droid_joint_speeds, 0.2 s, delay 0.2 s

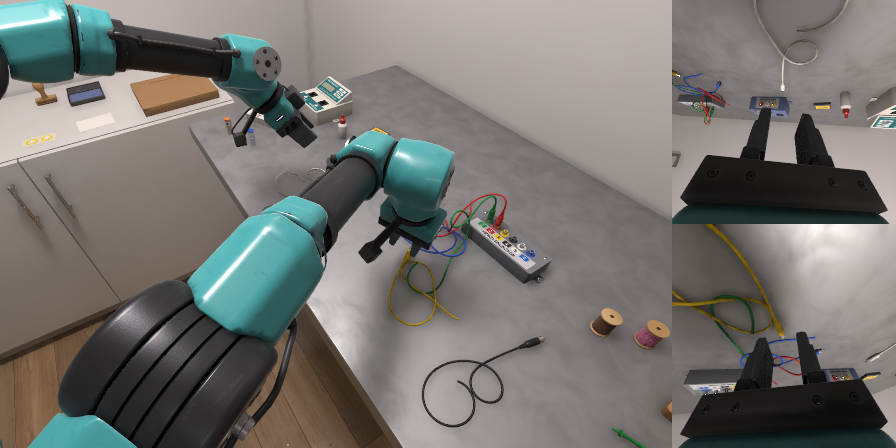R joints -21 72 40 -16 63 10, 850 25 61, 19 15 -97, -28 96 9, 32. L joints 3 47 63 1 36 -36, 850 332 132, 55 -26 -80, 44 90 1, 32. Camera 466 -251 567, 44 55 -72, 78 -63 0

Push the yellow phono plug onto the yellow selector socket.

[-0.01, 0.04, -0.04, -0.08, 0.03, -0.09, 0.66, 0.00, 0.00, 0.00, 0.00, 0.00, 0.00, 0.66]
